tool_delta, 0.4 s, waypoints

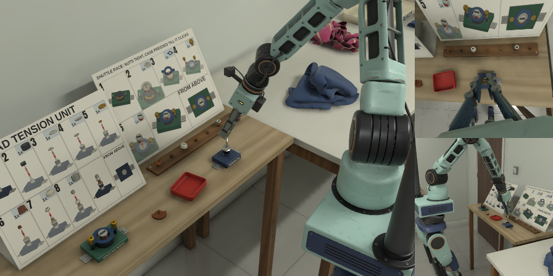R 55 923 1283, -36 92 17, 45 1 90, 15. Base. Camera 1035, 0 60 80, 100 0 0

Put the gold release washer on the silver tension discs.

R496500505500500500485 B500500500
